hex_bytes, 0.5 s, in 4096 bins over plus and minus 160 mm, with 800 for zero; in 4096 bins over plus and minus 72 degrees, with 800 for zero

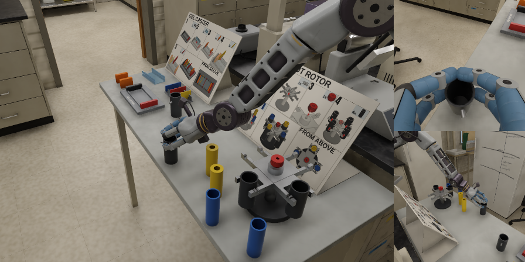R -90 578 784, -71 57 41, 50 0 87, 0, tips 18 -9 140, 18 4 138, -18 26 146, -18 -26 146. Base. Camera 680, 0 58 81, 100 0 0

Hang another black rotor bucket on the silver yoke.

A3983752C7A880183DC3C80070D8718009518A68009398AA8006BB8A8800800800
